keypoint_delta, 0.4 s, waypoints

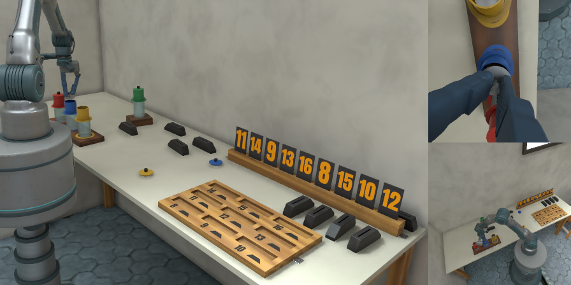R -649 550 1913, 0 100 0, -94 0 -35, 11. Base. Camera 740, 1 37 93, 100 -3 0

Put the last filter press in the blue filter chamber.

R500517502496500498504500502 B500500500
